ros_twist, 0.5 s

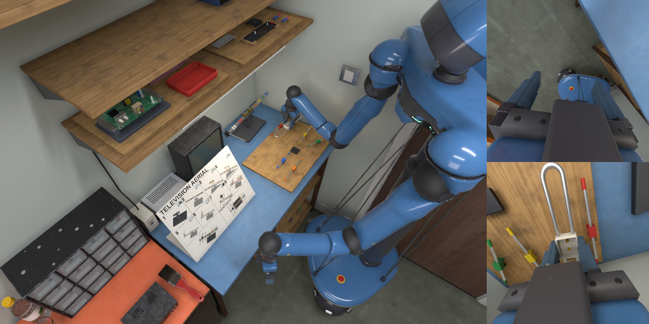R 336 -527 74, 4 -4 -100, 69 -72 6, 35. L 528 260 76, 0 0 -100, 0 -100 0, 94. Base. Camera 591 642 1196, 1 -63 -77, -100 4 -4

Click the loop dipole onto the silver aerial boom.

right_twist: {linear: {x: 0.113, y: 0.029, z: 0.078}, angular: {x: -0.07, y: -0.18, z: -0.59}}
right_gripper: {position: 0.000}
left_twist: {linear: {x: 0.000, y: 0.000, z: 0.000}, angular: {x: 0.00, y: 0.00, z: 0.00}}
left_gripper: {position: 0.094}
cmd_vel: {linear: {x: 0.000, y: 0.000}, angular: {z: 0.000}}
